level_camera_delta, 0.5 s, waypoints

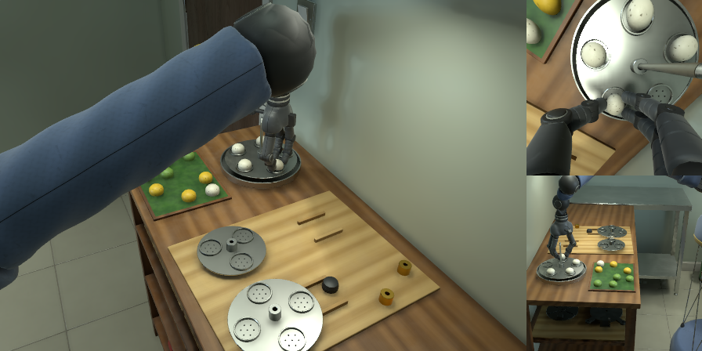R 54 647 1008, 2 100 3, 46 -3 89, 23, tips 0 -23 176, 15 21 178, -15 23 178. Base. Camera 710, 2 57 82, 100 -3 0

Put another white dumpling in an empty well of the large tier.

R496498502500500500507t500496500i500504500m500504500 B501500500
